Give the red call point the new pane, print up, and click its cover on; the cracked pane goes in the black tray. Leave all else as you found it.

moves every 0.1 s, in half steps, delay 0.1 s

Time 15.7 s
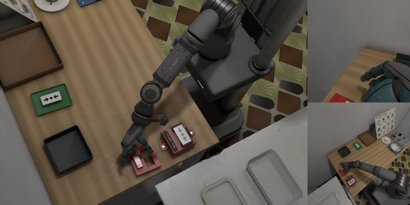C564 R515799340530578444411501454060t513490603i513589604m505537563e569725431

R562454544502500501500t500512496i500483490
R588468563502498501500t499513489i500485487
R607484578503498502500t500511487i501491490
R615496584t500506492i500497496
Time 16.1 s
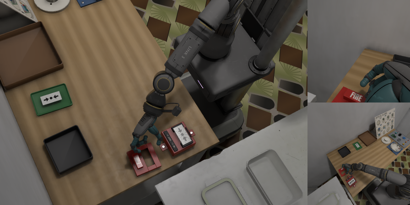C564 R526792347529578445411500454035t513506598i513569594m505537563e575719439

R618502586503496502500t500503495i500499499
R615504584t500500499i500499499
R602506575504496501500t500504500i501495499m500500499
R582506562t500501499i500499500m500500499
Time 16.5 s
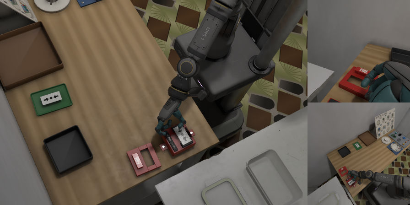C564 R545791361529579446412500452030t513510591i513567591m505537563e585714456

R551506539t500503499i500497499
Rt500500499i500502500m500500501
Rm500500501
hold
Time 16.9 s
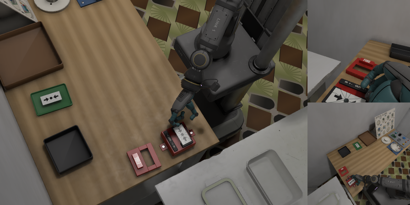C564 R554792367529580447412500452026t513512591i513565591m505537562e589713466

hold
hold
R498506489
R497514479502500501500e503500466
R496520471e501500455
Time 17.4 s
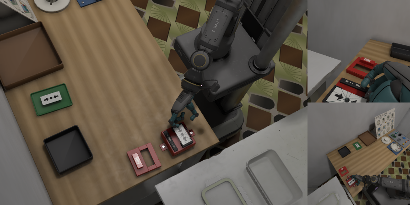C564 R554792367530580447412501452027t513512590i513566591m505537563e589713465

R496526471e493502452
R496528471
R497528476497500501500
R497528483
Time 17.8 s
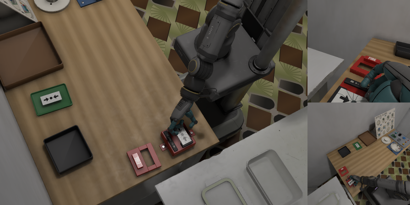C564 R553797361529580448413501451028t513512590i513566591m505537563e588713458

R497526493499502502500
R496522499
R497516501
hold
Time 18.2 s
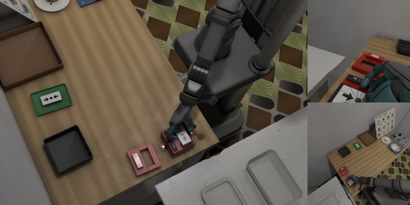C564 R553801360529580448412500452028t513512590i513566591m505537563e584714454

hold
hold
Rt500504500i500495500
hold
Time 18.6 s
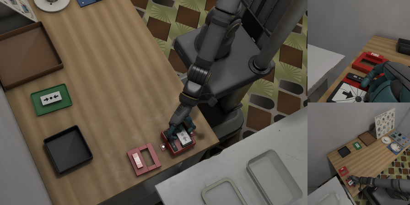C564 R553802360529580448412500452027t513512590i513566591m505537563e583714453

Rt500504500i500495501
Rt501503500i501496501
Ri501495500
Ri501495500
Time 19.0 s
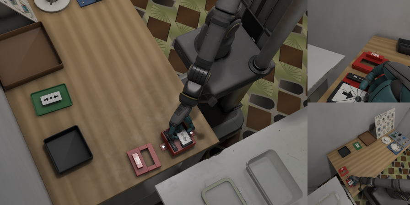C564 R553802360529580448412500452020t514516591i514560592m505537563e583714453

Rt500499500i500498499
R499500502t499502499i500497498m500500498
Rm500500497
Rt500505499i501495499
Ri501494499m500500497
hold
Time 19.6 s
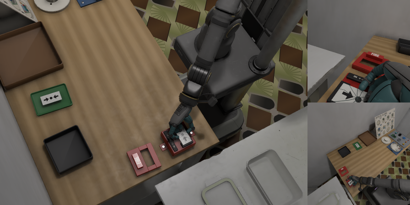C564 R553802360529580448412500452018t514517591i514559592m505537560e583714453

Rm500500497
Rt500505498i501492497
R497498501t500507498i501491497m500500497
R497488501
R496476499t500508497i501490496m500500498
R487462498500504500500t500506498i501492497m500501498
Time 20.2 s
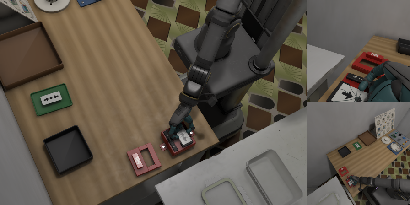C564 R553801360529580448412500452018t514517591i514559592m505537555e584714454

R469452496500508500500t500504498i501494498
R444440494500516500500m500501498
R418436489500520500500
R396446486500526500500
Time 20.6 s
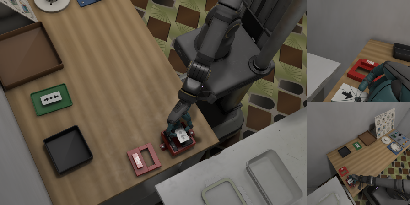C564 R549794359526580447410500456018t514517591i514559592m505538553e586714456

R381462483500528500500
R371480484499530502500
R367490483499530502500e444516458
R367496483499530502500t500505498i501492497
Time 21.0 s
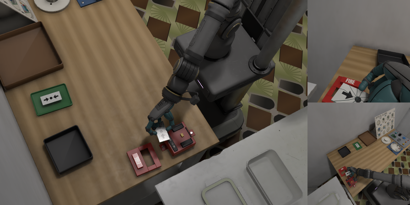C564 R533787356520580444406501467019t514518591i514559592m505538552e581714453

R365496482500530500500t500506498
R367498483500530500500t500508497i502490496
R367498483500530500500t500509497i502489496
R368498482499528502500t500510496i502488495
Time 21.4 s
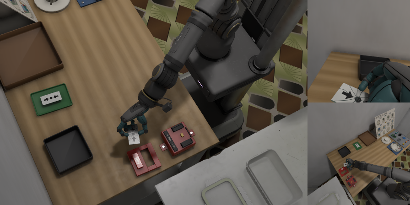C564 R508787353509580441401500486019t514518591i514559592m505538552e571718445

R369500480499528502500
R369502480499528502500
R372510480500528500500
R378526481500530500500
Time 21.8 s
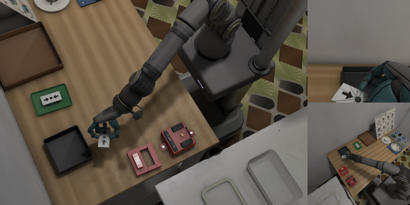C564 R486787349499580441400500502018t514518591i514559592m505538552e560726436

R388544483500528500500
R411550486499524502500
R432546491499518502500
R460530495
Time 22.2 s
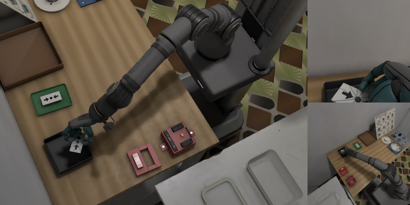C564 R466793347490581442402501518018t514518591i514559592m505538552e550740427

Rt500509497i502489496
R494504498t499505497i501493497
Rt499504498i501494498
hold
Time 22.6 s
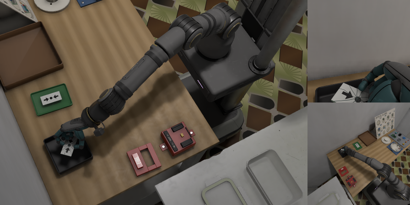C564 R461796346487580442403500523018t514518591i514559592m505538552e548746424

hold
R495510497502502501500
R489526488504502501500
R485542483
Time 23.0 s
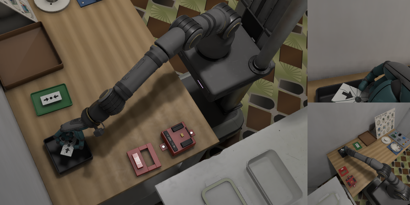C564 R461797345486581442403500523018t513518591i514559592m505538552e548747424

R486552486504500501500
R489550491
R493544496502500501500
R497534498
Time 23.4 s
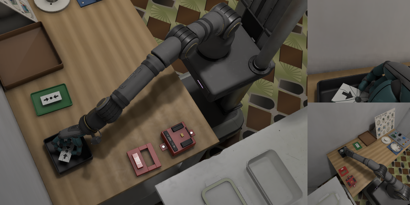C564 R459805343486582445403499523018t513518591i514559592m505538552e546755420

R499524502
R499514502t500502499i500497499
Rt500499500i500501500
hold
